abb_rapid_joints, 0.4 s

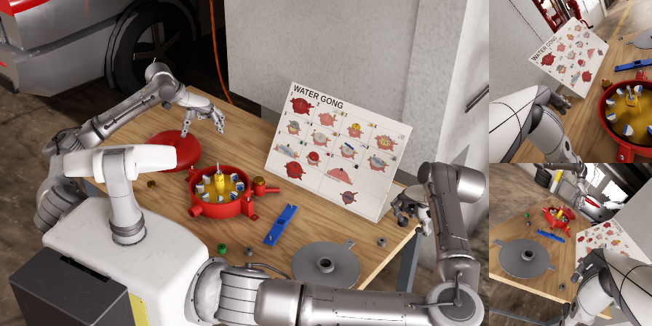R joints 47 79 -33 99 112 -73 -39, 613 -400 174, 0 1 -100, 39 92 0, 24, tips 15 23 122, 17 78 124, 7 47 80, -11 44 72. L joints 50 56 -27 96 79 -77 -7, 711 305 163, 0 0 -100, -70 71 0, 102, tips 9 9 133, 24 -111 135, 6 -105 135, -10 -43 71. Torso joints 675. Base. Camera -535 -661 1273, 66 43 -62, 52 -85 -3
T_ROB_R: MoveAbsJ [47.1,78.5,-32.6,98.6,111.9,-72.6,-39.4], vmax, fine, tool0;
T_ROB_R: g_MoveTo 23.8;
T_ROB_R: Set_thumb [15.1,22.5,121.8];
T_ROB_R: Set_index [17.2,78.2,123.6];
T_ROB_R: Set_middle [6.9,46.8,80.2];
T_ROB_R: Set_ring [-10.7,43.9,71.5];
T_ROB_L: MoveAbsJ [49.7,56.0,-26.7,96.2,78.6,-76.7,-7.1], vmax, fine, tool0;
T_ROB_L: g_MoveTo 101.6;
T_ROB_L: Set_thumb [8.8,9.4,133.2];
T_ROB_L: Set_index [24.3,-111.1,135.3];
T_ROB_L: Set_middle [6.0,-105.5,135.5];
T_ROB_L: Set_ring [-10.4,-43.5,71.0];
Set_torso [675.4];
Set_base [0.0,0.0,0.0];

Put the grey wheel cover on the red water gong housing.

T_ROB_R: MoveAbsJ [47.0,78.5,-32.6,98.6,111.9,-72.6,-39.4], vmax, fine, tool0;
T_ROB_R: Set_thumb [14.4,22.5,121.7];
T_ROB_R: Set_index [17.2,78.4,123.6];
T_ROB_R: Set_middle [6.9,46.8,80.3];
T_ROB_R: Set_ring [-10.7,43.9,71.6];
T_ROB_L: MoveAbsJ [50.4,55.7,-26.9,97.5,78.5,-77.4,-5.6], vmax, fine, tool0;
T_ROB_L: g_MoveTo 95.1;
T_ROB_L: Set_thumb [9.8,3.0,134.0];
T_ROB_L: Set_index [25.2,-107.8,136.1];
T_ROB_L: Set_middle [6.6,-104.0,135.4];
T_ROB_L: Set_ring [-10.4,-43.5,70.3];
Set_base [0.2,0.0,0.0];
